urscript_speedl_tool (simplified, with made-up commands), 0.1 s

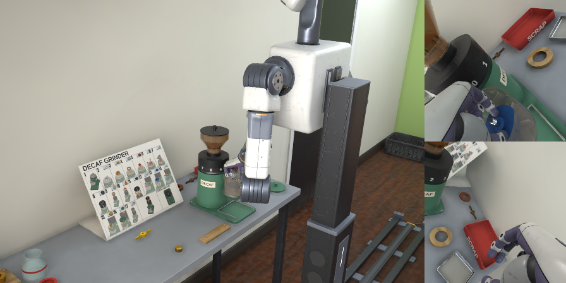R 256 670 2018, 0 100 0, -100 0 8, 26, tips 15 26 124, 24 67 125, 7 67 125, -10 40 66, -21 39 60. L 123 815 1677, 1 100 0, 66 0 -75, 11, tips 16 -32 124, 15 -71 125, 6 -45 64, -10 -42 57, -22 -41 52. Base. Camera 961, 1 36 93, 100 -3 0

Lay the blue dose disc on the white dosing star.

right: speedl(in_tool([0.000, 0.000, 0.000, 0.00, 0.00, 0.00]), a=5)
right: rq_move(184)
right: set_thumb([0.000, 0.000, 0.000])
right: set_index([0.000, 0.000, 0.000])
right: set_middle([0.000, 0.000, 0.000])
right: set_ring([0.000, 0.000, 0.000])
right: set_little([0.000, 0.000, 0.000])
left: speedl(in_tool([0.000, 0.000, -0.006, 0.00, 0.00, 0.00]), a=5)
left: rq_move(223)
left: set_thumb([0.000, 0.000, 0.000])
left: set_index([0.000, 0.000, 0.000])
left: set_middle([0.000, 0.000, 0.000])
left: set_ring([0.000, 0.000, 0.000])
left: set_little([0.000, 0.000, 0.000])
set_base([0.000, 0.000, 0.00])
